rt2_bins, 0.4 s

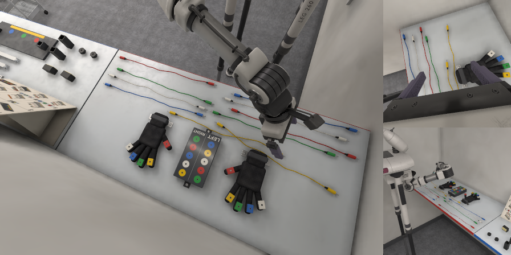R 653 265 1025, 4 57 -82, 100 2 6, 110. Base. Camera 873 119 1534, -21 -21 -95, -50 86 -7

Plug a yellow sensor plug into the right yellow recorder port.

0 127 125 125 125 137 120 0 128 128 128
